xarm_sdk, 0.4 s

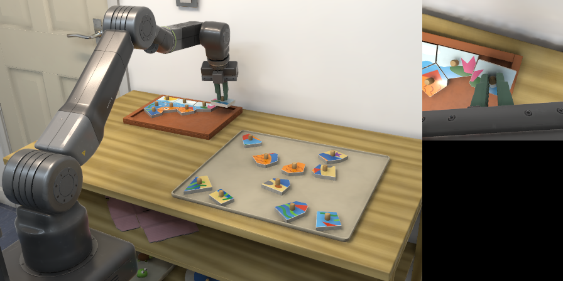R 837 37 72, 24 9 -97, 36 -93 0, 11. Base. Camera -525 -791 683, 76 49 -44, 52 -85 -5
arm.set_servo_cartesian([836.9, 37.4, 71.8, 179.8, -14.6, 20.8])
arm.set_gripper_position(87)
base.move(0.0, 0.0, 0.0)

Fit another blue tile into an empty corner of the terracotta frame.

arm.set_servo_cartesian([844.9, 41.4, 56.2, 180.1, -14.9, 25.3])
arm.set_gripper_position(57)
base.move(0.1, -0.1, 0.0)
